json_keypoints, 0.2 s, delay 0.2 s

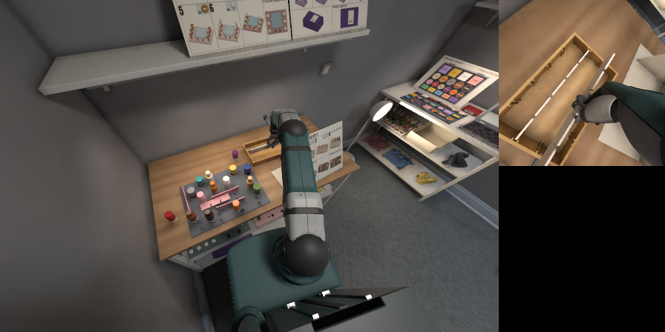R 690 -132 88, -7 61 -79, 4 -79 -61, 0, tips 39 71 101, 20 42 117, 6 40 64. Base. Head -14 53. Camera 13 154 857, 59 -15 -80, -25 -97 0
{"arm": {"points": [698.9, -204.9, 183.1, 689.8, -124.0, 94.4, 690.6, -139.8, 82.1], "thumb": [39.1, 70.6, 100.5], "index": [20.0, 42.1, 117.0], "middle": [5.8, 40.0, 64.1]}, "base": [0.0, 0.0, 0.000], "head": [-0.249, 0.922]}

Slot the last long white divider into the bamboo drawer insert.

{"arm": {"points": [698.7, -204.1, 177.9, 689.9, -123.6, 88.8, 690.7, -139.4, 76.6], "thumb": [33.9, 68.7, 104.2], "index": [20.3, 42.6, 117.1]}, "head": [-0.247, 0.922]}
